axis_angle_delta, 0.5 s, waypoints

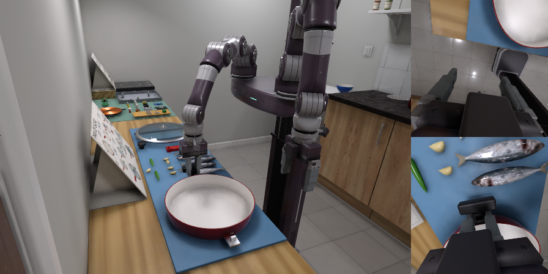R 442 159 70, 0 -1 -100, -100 1 0, 25. L 223 459 169, 0 1 -100, 0 -100 -1, 94. Base. Camera 730 982 577, -35 -85 -39, -93 37 2

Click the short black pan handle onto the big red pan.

right position: -0.1 0.0 -0.9; gripper: 1.2
left position: 0.0 0.0 0.0
base: 0.0 0.0 0.0
